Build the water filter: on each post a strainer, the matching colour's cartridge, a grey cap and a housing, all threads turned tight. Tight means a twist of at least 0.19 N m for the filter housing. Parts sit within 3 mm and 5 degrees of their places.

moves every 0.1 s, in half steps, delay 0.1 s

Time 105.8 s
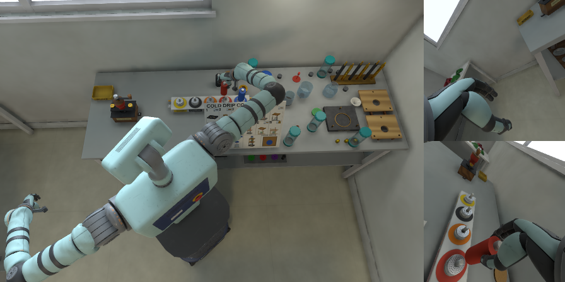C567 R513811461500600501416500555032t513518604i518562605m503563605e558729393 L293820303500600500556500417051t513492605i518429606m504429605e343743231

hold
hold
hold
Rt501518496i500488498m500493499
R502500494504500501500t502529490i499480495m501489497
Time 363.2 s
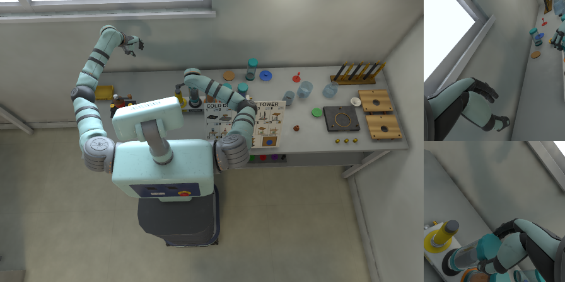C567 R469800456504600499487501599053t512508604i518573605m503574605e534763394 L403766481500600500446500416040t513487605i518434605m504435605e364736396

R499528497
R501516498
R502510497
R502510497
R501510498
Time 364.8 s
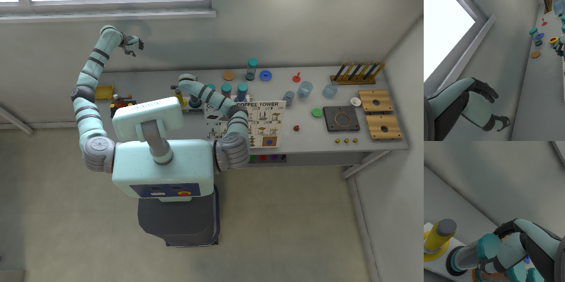C567 R469809456503600498528501596053t513508605i518574605m503574605e525770391 L403766481500600500446500416040t513487605i518434605m504435605e364736396

R499500502501588498500t501510499i499492500m500494499e401498497
R498500499501574498500t501504500i500498500m500498500
R499500497501556498500t501500500i500501500m500501500
R499498497500532500500t501499500i500502500m500501500
R501498496500512500500t501498500i500502500m500502500
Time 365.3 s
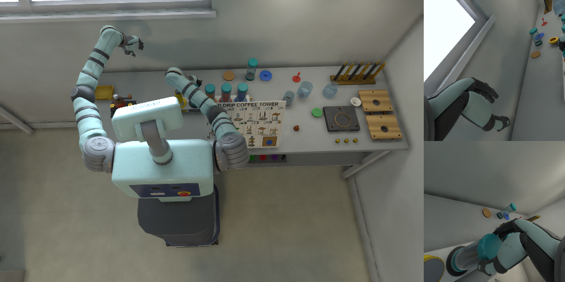C567 R469809457502600496581501558055t512508604i518575605m503576605e502770390 L402766482500600500446500416040t513487605i518434605m504435605e364736396

R501498496t500497500i500502500m500502500
Rt500493500i500504500m500504500
R502496497502498501500i500504500
R505496496502480504500i500502500
R508496496504456505500i500499500m500499500
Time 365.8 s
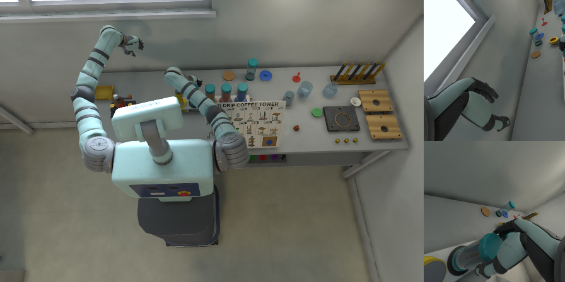C567 R468809457501600497582501557065t513502605i518580605m503580605e500770390 L402766481500600500446500416040t513487605i518434605m504435605e364736395

R509496494503432507500e595506505
R506498494498412506500e608490511
R505498496496404502500e602478509
R505496496499402502500
R502496497499402502500
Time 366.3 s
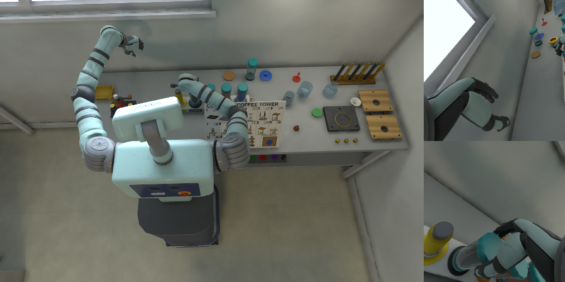C567 R470809456500600497519503598066t513500604i518579605m503579605e524770391 L403766481500600500446500416040t513487605i518434605m504435605e364736396

R502496497499402502500
R501494498499402502500
R503494499499402502500
R504494501501404503500
R503496502501404503500
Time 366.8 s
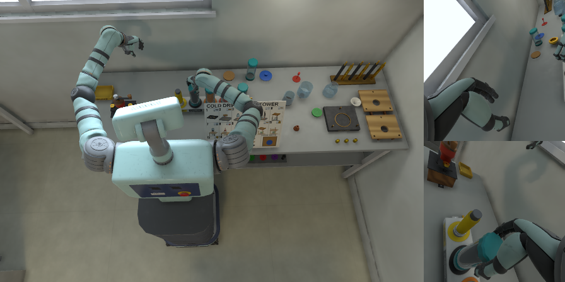C567 R470809455503600497432504573066t513500604i518579605m503579605e540762392 L403766481500600500446500416040t513487605i518434605m504435605e364736395

R502496501501402503500
R500494500499404504500t500502500i500498500m500498500
R500494500501416506500t500505500i500495500m500493500
R500494500501432506500i500495500m500495500
R499494497501460503500t500505500i500495500m500495500
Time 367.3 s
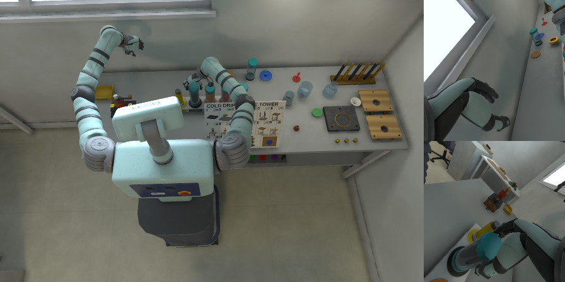C567 R471809456501600500400501496060t513503604i518576605m503575605e532758397 L403766482500600500446500416040t513487605i518434605m504435605e364736396

R501496496500486500500t500505500i499500500m500495500
Rt500501500i500499500m500499500
Rt500507500i500495500m501499500
Rt500513500i500491500m501497500
Rt501515499i500490500m501495499
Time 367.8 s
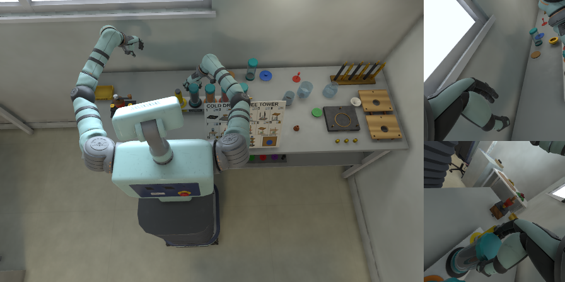C567 R470809456500600500401500484054t513507605i518574605m503574605e527757399 L402766481500600500446500416040t513487605i518434605m504435605e364736395

R502496497500510500500m500494499
R501496496500532500500t501515498i500489499m500493499
R501498496500556500500i499489500
R502498497500580500500
R502498497500594500500
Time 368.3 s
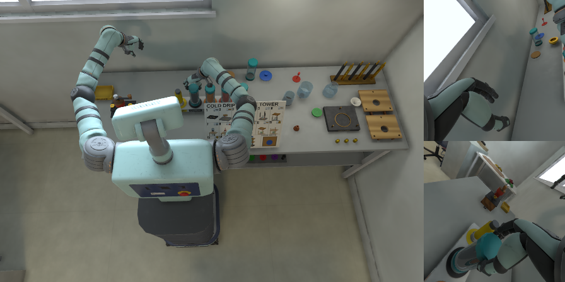C567 R470809456501600499401501517053t513507604i518573605m503573605e533759396 L402766482500600500446500416040t513487605i518434605m504435605e364736395

R501498496502596501500e538508482
R499498494502596501500
R498498496500598500500
R498498496500598500500
R498498496501598498500
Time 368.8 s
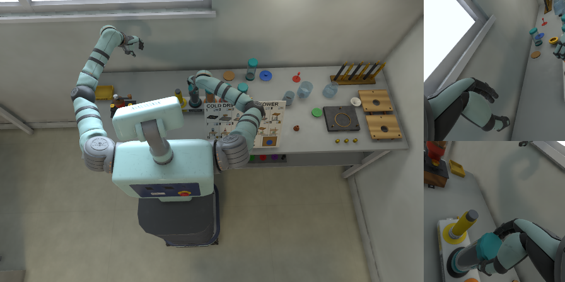C567 R470809456500600499454501589053t512508604i518573606m503573605e542762392 L403766482500600500446500416040t513487605i518434605m504435605e364736396

R499498497501600498500
R498498499501600498500
R498496499501598498500
R498496499499598497500
R498498499498592499500t502509500i499494500m500496500
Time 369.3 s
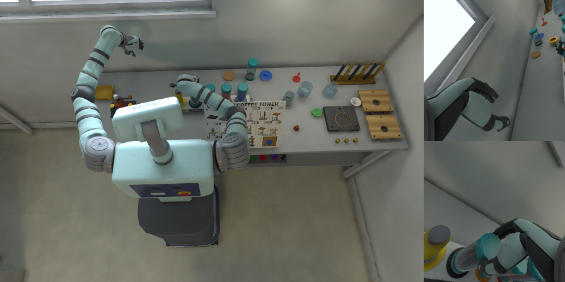C567 R470809456499600500545500589053t512507604i518573606m503573605e523771391 L403766481500600500446500416040t513487605i518434605m504435605e364736396

R498498496499576497500t500502500i500499500m500499500
R498498496499554497500t501500500i500501500m500501500
R498498496499526497500t501499500i500502500m500502500
Rt501498500i500502500m500502500
R502496494500500500500t500497500i500502500m500502500
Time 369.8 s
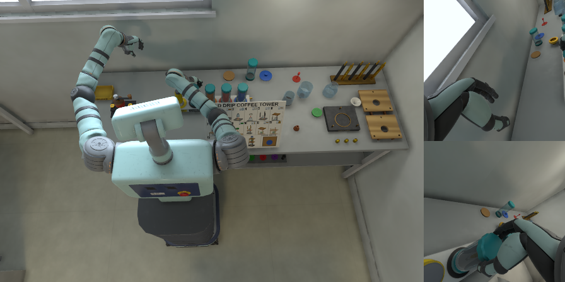C567 R469810457500600500583500556056t512506604i518575606m502575605e502772389 L402766482500600500446500416040t513487605i518434605m504435605e364736396

R503496495t500493500i500505500m501505500
R502498497t500495500i500506500
Ri500503500m501502500
R501496498500492500500i500499500m500499500
R504496498499468502500i500497500e541500507
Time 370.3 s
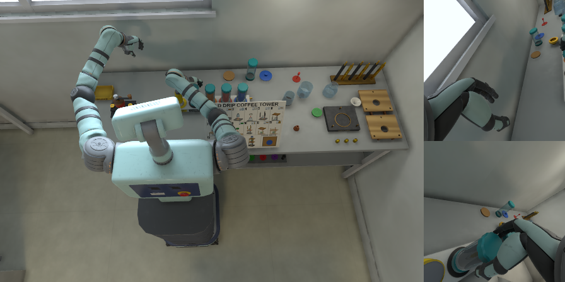C567 R469810456500600500582500557068t512500604i518581606m503580605e502772389 L402766481500600500446500416040t513487605i518434605m504435605e364736395

R504496498498442503500
R505496496495422504500
R505498496496408502500
R503498495499402502500e600472511
R502496497499402502500
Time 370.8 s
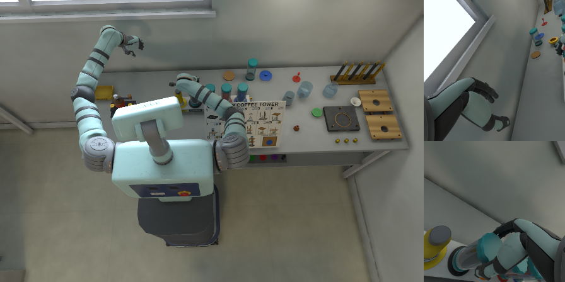C567 R469810456500600497529503596066t512500604i518578606m503579605e521772390 L403766481500600500446500416040t513487605i518434605m504435605e364736396

R504496498499402502500
R504496498499400502500
R504496498499402502500
R503494499499402502500
R503494499499402502500
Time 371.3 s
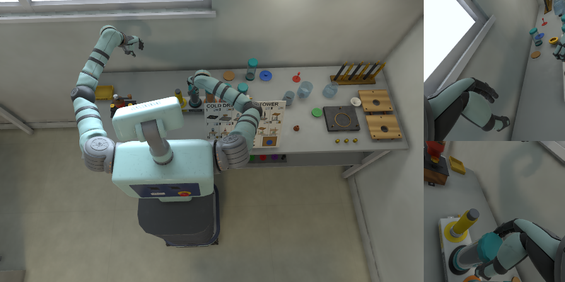C567 R470810456503600497447504585066t512500604i518578606m503579605e540763392 L403766481500600500446500416040t513487605i518434605m504435605e364736396

R502494501501402503500
R502496501499402504500
R500496500501410506500t501505500i500497500m500496500
R500494500501424506500t501506500i500491500m500495500
R501494498499446504500t500506500i500496500m500495500
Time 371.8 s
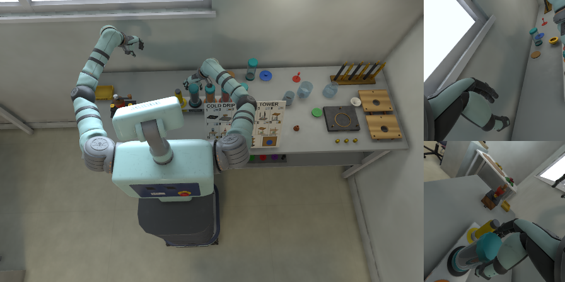C567 R470810456502600500400502509064t512501604i518578606m503578605e533758397 L403766482500600500446500416040t513487605i518434605m504435605e364736396

R501496496501474503500t500506500i500501500m500495500
Rm500495500
Rt500505500i500497500m500499500
R502496497t501511500i500492500m501498500
R501496498500508500500t501516499i500489500m501495499
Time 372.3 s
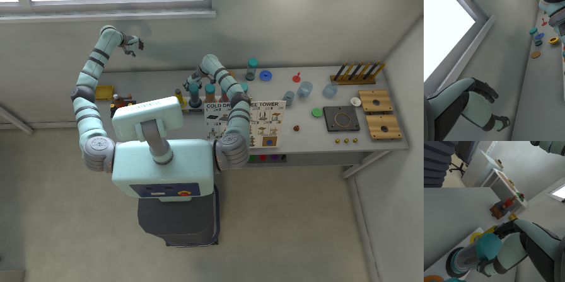C567 R470810456499600500401499485055t512506604i518574606m503574605e527757399 L403766481500600500446500416040t513487605i518434605m504435605e364736395

R499496497500532500500
R501498496501558498500t501516499i499490500m500493499
R501498496501580498500
R501498496500592500500
R501498496499596502500e536508481
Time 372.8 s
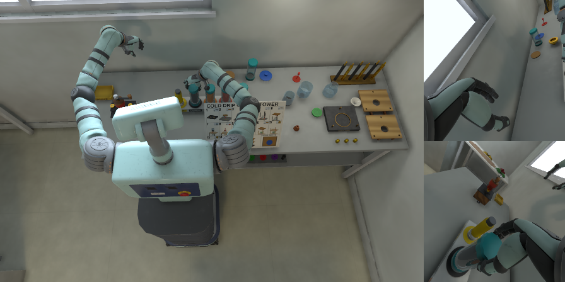C567 R470810456501600500406501534053t512508605i518573606m503573605e537759395 L403766481500600500446500416040t513487605i518434605m504435605e364736395

R499498494499598502500
R498498496500598500500
R498498496501598498500
R499498497501600498500t504515498
R498498499501600498500
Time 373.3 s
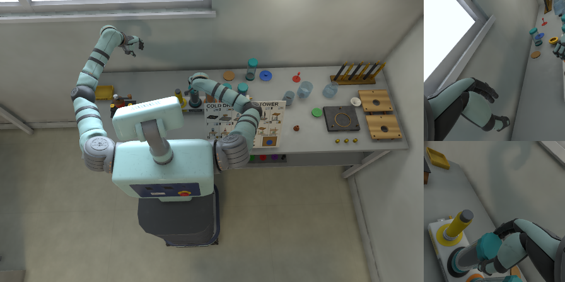C567 R470810456500600499472501596053t512508605i518574606m503574605e540763391 L403766482500600500446500416040t513487605i518434605m504435605e364736396

R498498499501598498500
R498498499501598498500
R498498499499598497500
R498498499499592497500t501510500i499494500m500496500
R498498499499578497500t500502500i500499500m500499500
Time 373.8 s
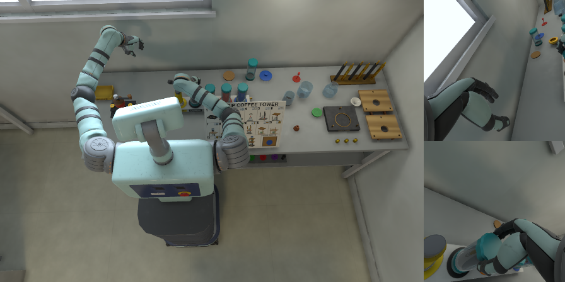C567 R470810456499600500561501579053t513507604i518573606m503573605e517772390 L403766481500600500446500416040t513487605i518434605m504435605e364736396

R498498496499554497500t501500500i500501500m500501500
R499498494499526497500t501499500i500502500m500502500
Rt501498500i500502500m500502500
Rt501497500i500503500m500502500
Rt500494500i500506500m500504500
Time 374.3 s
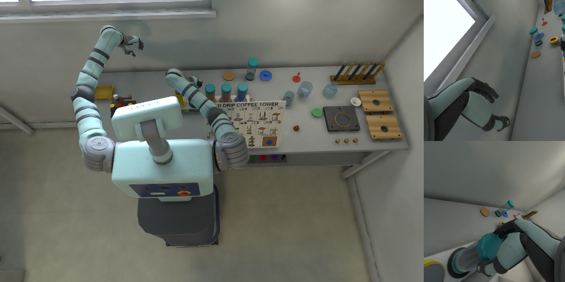C567 R469810457500600501584500555058t512505604i518576606m503576605e502772389 L402766482500600500446500416040t513487605i518434605m504435605e364736396

Ri500505500
R502496497499498502500i500502500m501502500
R503496499498480503500i500498500m501500500
R504498498495454504500
R505496496494428506500m500499500e583496512
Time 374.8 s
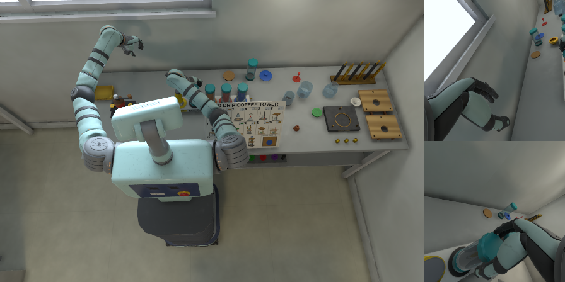C567 R469810457499600499577501564067t512500604i518579606m504579605e504772389 L402766482500600500446500416040t513487605i518434605m504435605e364736396

R504496498494410506500
R505498496495402504500
R505496496497400501500
R502496497499400502500
R501496498499400502500
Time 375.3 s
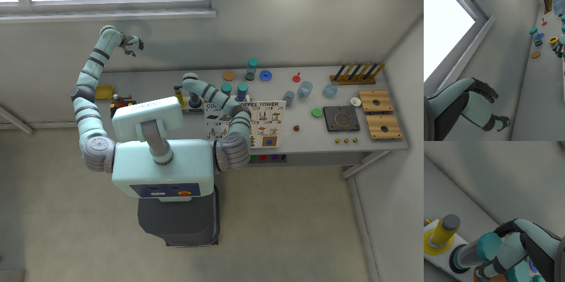C567 R470810456501600494500506600066t512500604i518578606m504579605e528770391 L403766481500600500446500416040t513487605i518434605m504435605e364736395

R503496499499400502500
R504496498499400502500
R503494499501400503500
R502494501501400503500
R502494501499400504500
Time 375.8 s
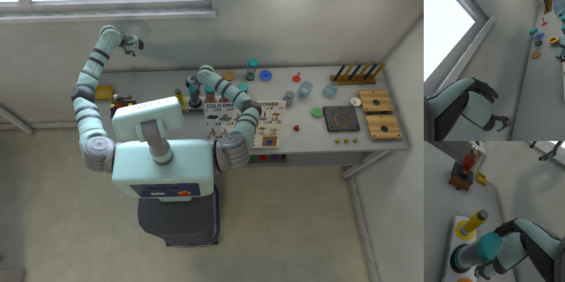C567 R470810456506600497418507557066t512500604i518578606m504579605e539762392 L403766481500600500446500416040t513487605i518434605m504435605e364736395

R503496499500402507500t500502500m500498500
R501496498502414508500t500505500i500495500m500495500
R499496497502430508500t500505500i500491500
R499496497501458506500t500505500m500495500
R502496497499486502500t500505500i500503500m500495500
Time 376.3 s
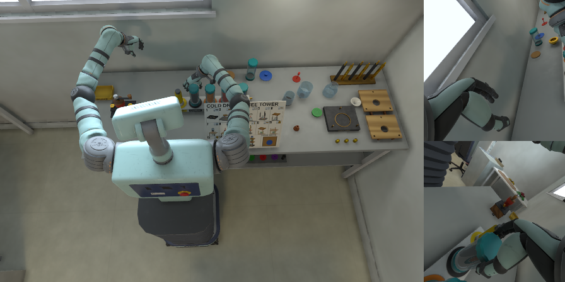C567 R470810456500600500402500481057t513504604i518574606m504574605e526758398 L402766482500600500446500416040t513487605i518434605m504435605e364736395

Rt500502500i500501500m500499500
Rt500507500i500496500m500499500
R502496497t501513500i500491500m500496500
Rt501515499i500490499m500494499
R499496497500510500500
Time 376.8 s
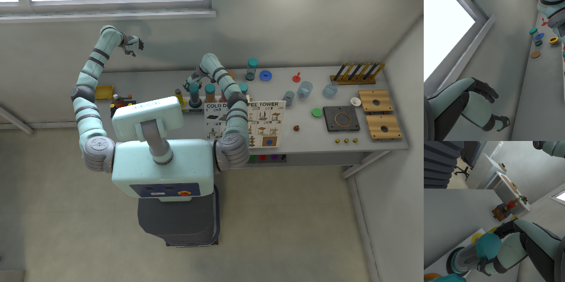C567 R470810456500600499402500479054t513507604i518574606m503574606e524757399 L403766481500600500446500416040t513487605i518434605m504435605e364736395

R501496496500532500500t501515499i499490500m500492499
R502496497501558498500m500493499
R502496497501582498500
R502498497502596501500
R501498496501600503500
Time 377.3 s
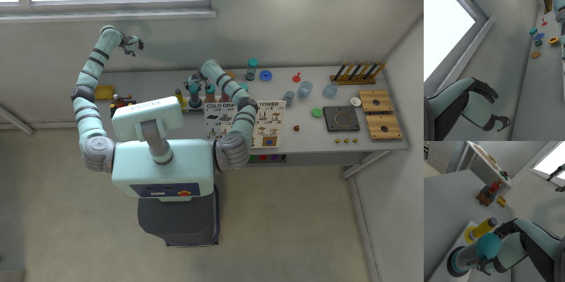C567 R470810456501600499405502530053t513508605i518573606m503573605e535761395 L402766481500600500446500416040t513487605i518434605m504435605e364736395

R499498494502600501500e519518482
R498498496500598500500
R498498496500600500500
R499498497503602499500
R498498499503602499500
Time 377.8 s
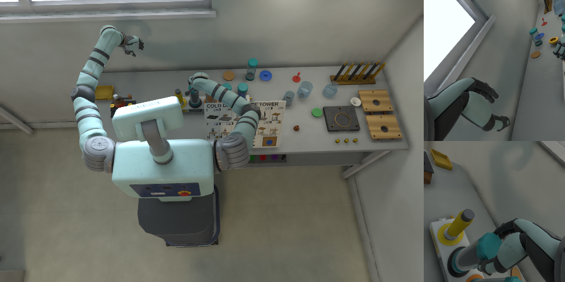C567 R470810456500600499469501595053t512508605i518574606m503573605e539766390 L403766482500600500446500416040t513487605i518434605m504435605e364736395

R498496499500600500500
R498496499501600498500
R498498499499602497500
R498496499499594497500t501509500i499494500m501496500
R499496497499578497500t500502500i500499500m500499500
